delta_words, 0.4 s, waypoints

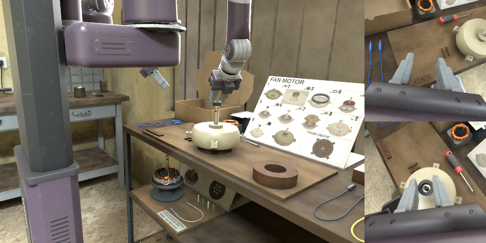R 128 152 958, -15 75 64, 97 -1 25, 31. L -72 129 1159, 63 77 8, 13 0 -99, 46. Base. Camera 352, 0 24 97, 100 -1 0

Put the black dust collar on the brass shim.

R down 7 near 1 tipaway 0 close 31 L right 1 near 1 B500500500
